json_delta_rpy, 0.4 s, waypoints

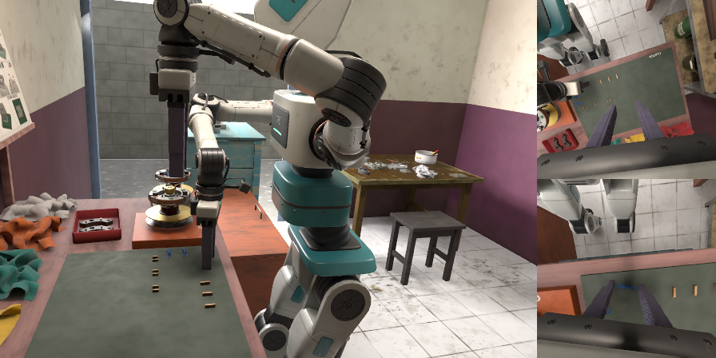R 336 143 871, 0 0 -100, 16 99 0, 54. L 406 372 1177, 0 0 -100, 8 100 0, 44. Base. Camera 390 1071 1368, -20 -94 -29, -98 19 7

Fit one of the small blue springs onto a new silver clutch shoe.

{"right": {"position": {"x": -0.3, "y": -0.9, "z": -2.0}, "rotation": {"roll": -0.1, "pitch": -0.2, "yaw": -0.3}, "grip": 0.27}, "left": {"position": {"x": 0.3, "y": 0.0, "z": 0.0}}}
